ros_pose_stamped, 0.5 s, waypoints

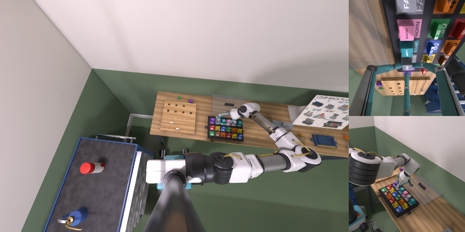R 398 -386 71, 6 49 -87, -79 55 26, 26, tips 0 -20 199, 19 12 199, -14 8 198. Base. Camera 32 -13 1112, 36 0 -93, -1 -100 -1
pose: {position: {x: 0.3979, y: -0.3855, z: 0.0710}, orientation: {x: -0.419, y: 0.870, z: 0.218, w: 0.138}}
gripper: {position: 0.0260}
thumb: {thumb_x: 0.0000, thumb_y: -0.0204, thumb_z: 0.1992}
index: {index_x: 0.0186, index_y: 0.0116, index_z: 0.1995}
middle: {middle_x: -0.0139, middle_y: 0.0079, middle_z: 0.1978}
base: {forward: 0.0000, left: 0.0000, turn_left: 0.000}

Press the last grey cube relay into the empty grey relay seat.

pose: {position: {x: 0.3979, y: -0.3867, z: 0.0676}, orientation: {x: -0.419, y: 0.871, z: 0.217, w: 0.138}}
gripper: {position: 0.0101}
thumb: {thumb_x: 0.0000, thumb_y: -0.0151, thumb_z: 0.1981}
index: {index_x: 0.0120, index_y: 0.0040, index_z: 0.1973}
middle: {middle_x: -0.0109, middle_y: 0.0069, middle_z: 0.1978}
base: {forward: 0.0000, left: 0.0001, turn_left: 0.000}
